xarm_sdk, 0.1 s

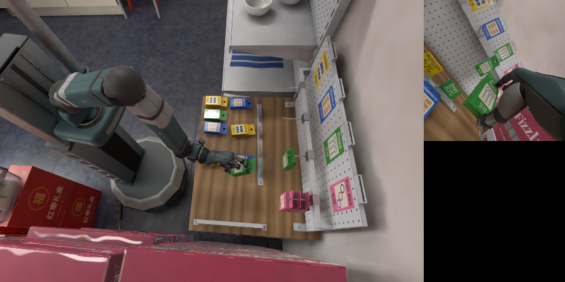R 666 -62 135, 68 -24 -69, 73 14 67, 51, tips 15 1 125, 15 92 126, 6 44 65. Base. Camera 679 -317 981, -16 38 -91, 97 22 -7
arm.set_servo_cartesian([665.6, -62.4, 134.8, 136.0, 16.0, 86.1])
arm.set_gripper_position(455)
arm.move_thumb(15.3, 1.2, 124.8)
arm.move_index(15.5, 91.6, 125.7)
arm.move_middle(6.4, 43.7, 64.8)
base.move(0.0, 0.0, 0.0)

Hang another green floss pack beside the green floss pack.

arm.set_servo_cartesian([712.9, -47.1, 158.0, 120.2, 12.7, 83.7])
arm.set_gripper_position(327)
arm.move_thumb(15.7, 8.1, 125.4)
arm.move_index(15.7, 85.3, 126.4)
arm.move_middle(6.4, 43.7, 64.7)
